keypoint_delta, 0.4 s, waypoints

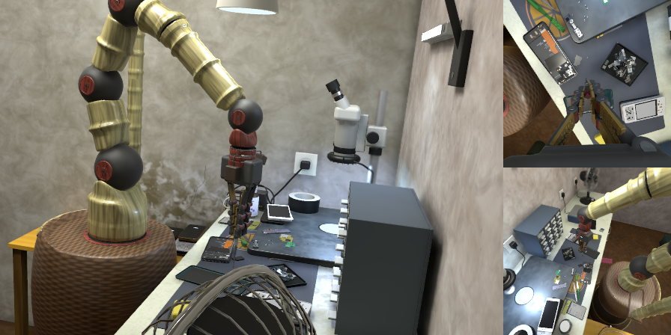R -4 411 1149, 0 100 0, 84 0 -54, 9. Camera 519, 2 22 98, 100 -8 0

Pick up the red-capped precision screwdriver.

R494510504502499498495499503
